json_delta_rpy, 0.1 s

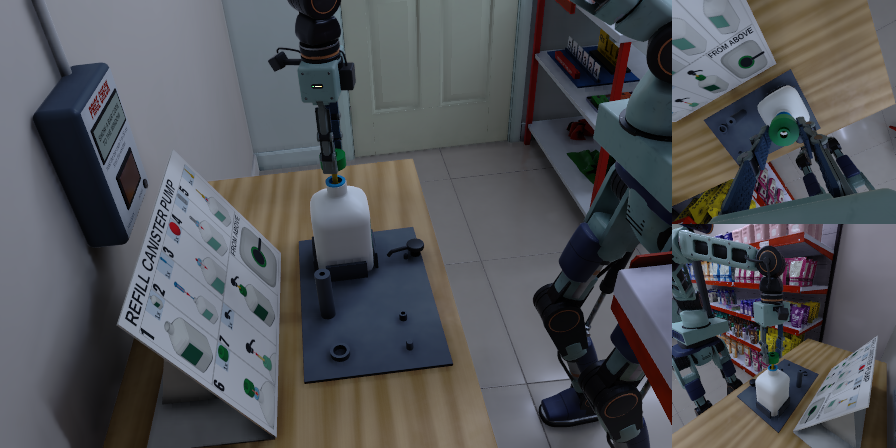R 634 -35 252, 0 0 -100, -31 -95 0, 45. Camera 716 903 804, -6 -80 -60, -98 15 -10

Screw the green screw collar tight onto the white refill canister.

{"arm": {"position": {"x": 0.2, "y": -0.1, "z": -3.3}, "grip": 0.26}}
